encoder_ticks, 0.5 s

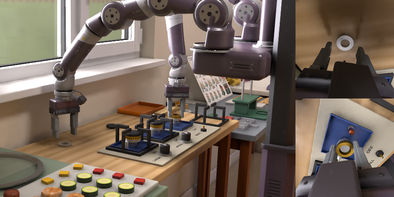R joints -3 48 40 100 -1 -8 61, 333 -175 59, -1 0 -100, -84 -54 0, 41. L joints 8 78 18 45 0 39 -30, 560 263 48, -1 0 -100, -37 -93 0, 62. Torso joints 877. Base. Camera -432 1540 514, 45 -87 -21, -88 -47 3
2017,2597,2506,3185,2042,1954,2740,41,2144,2934,2256,2564,2046,2490,1704,62,877,0,0,2048

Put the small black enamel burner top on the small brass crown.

2013,2575,2501,3200,2041,1967,2746,59,2144,2933,2257,2564,2046,2489,1704,62,877,0,0,2048
